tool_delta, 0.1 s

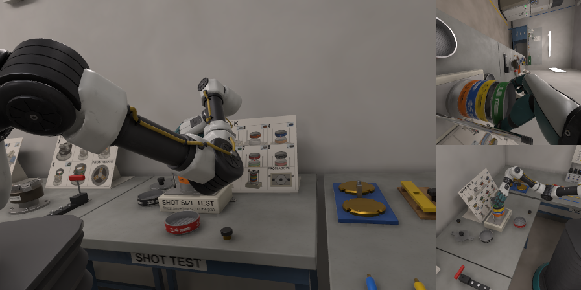R -111 165 951, -19 75 63, -97 -7 -22, 96, tips 15 -10 123, 21 105 124, 4 103 126, -13 96 122, -28 96 106. Base. Camera 367, -2 17 99, 99 11 0

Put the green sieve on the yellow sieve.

R505503506499501502488t502546502i498472505m502482499r500500500 B500500500
